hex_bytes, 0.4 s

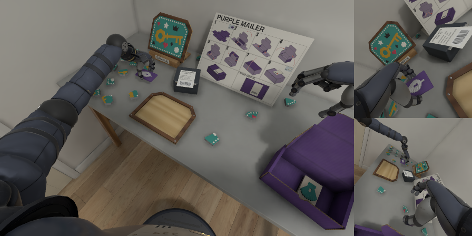R 329 307 271, -11 99 13, -62 -17 76, 65, tips 15 7 124, 23 86 125, 6 87 125, -10 41 66, -21 39 60. L -147 515 638, -2 100 4, -54 2 -84, 51, tips 15 -13 124, 23 -79 125, 7 -79 125, -10 -41 59, -21 -40 54. Base. Camera 602, 0 81 58, 100 0 0

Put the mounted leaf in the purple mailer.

80080080080080080053D8008008008008008008008008008008008008008008009DDA1050A815809AA59EC800800800800800800800800800800800800800800800800800800
